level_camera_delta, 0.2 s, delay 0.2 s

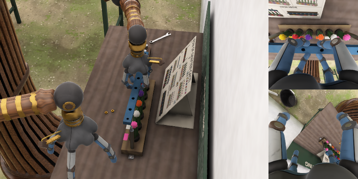R -195 949 644, 0 100 0, 17 0 99, 195, tips 0 -110 179, 109 0 179, 0 109 179, -109 0 179. L -5 1099 1141, -1 100 1, 58 2 -81, 44, tips 0 32 178, 31 2 177, -3 -31 178, -32 -3 178. Base. Camera 1328, -1 71 71, 100 2 0

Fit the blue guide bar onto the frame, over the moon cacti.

R500499501500500500500 L511500492499500499485t499490496i488488494m512513494r515513493 B500500500
